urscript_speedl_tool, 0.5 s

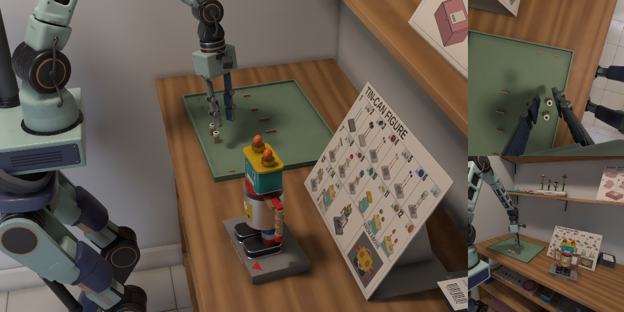R -62 906 1603, 9 99 -12, -76 -1 -65, 32. Base. Camera 1012, -2 54 84, 100 4 0

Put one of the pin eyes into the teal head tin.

speedl(in_tool([-0.138, -0.033, 0.020, -0.05, 0.19, 0.35]), a=5)
rq_move(196)
set_base([0.000, 0.000, 0.000])
